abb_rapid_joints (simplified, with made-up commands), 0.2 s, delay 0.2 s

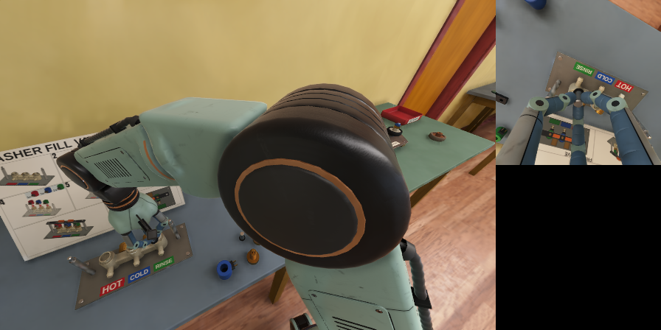R joints -45 18 91 -7 65 -43, 356 348 1063, 0 0 -100, 0 100 0, 9, tips 0 -13 146, 11 6 146, -10 6 146. Torso joints 260. Base. Camera 52 182 1516, 70 -25 -67, -33 -94 0
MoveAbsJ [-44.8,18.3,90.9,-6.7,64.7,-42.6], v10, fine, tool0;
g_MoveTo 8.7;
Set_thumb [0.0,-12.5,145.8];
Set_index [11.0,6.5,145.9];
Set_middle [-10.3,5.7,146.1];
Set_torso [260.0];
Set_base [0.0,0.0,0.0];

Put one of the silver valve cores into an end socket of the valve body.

MoveAbsJ [-50.5,30.6,71.4,-6.6,72.3,-37.8], v400, fine, tool0;
g_MoveTo 0.0;
Set_thumb [0.0,-4.2,142.0];
Set_index [-0.1,0.0,139.3];
Set_middle [0.8,-0.5,139.6];
